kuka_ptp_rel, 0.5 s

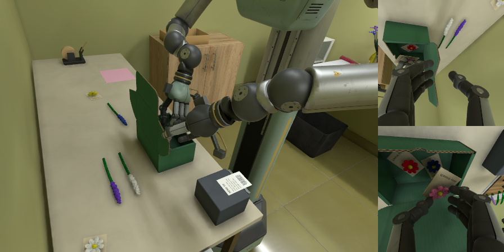R joints 24 25 -60 111 -49 -68 19, 436 20 141, 42 25 -87, -17 97 20, 29, tips 0 -25 145, 23 25 146, 0 22 146, -23 21 146. L joints 32 66 -57 115 -34 -5 -54, 494 166 227, 36 -64 -68, 93 26 25, 30, tips 0 25 145, 23 -23 146, 0 -23 146, -23 -23 146. Torso joints 922. Base. Camera 733 581 602, -46 -67 -59, -86 50 10

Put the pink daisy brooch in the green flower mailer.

R: PTP_REL {A1 1.90, A2 -4.25, A3 -3.35, A4 -14.96, A5 3.41, A6 5.09, A7 -4.86}
R: GRIP(26.2)
L: PTP_REL {A1 -0.01, A2 0.02, A3 0.00, A4 0.06, A5 0.02, A6 -0.04, A7 0.01}
L: GRIP(30.0)
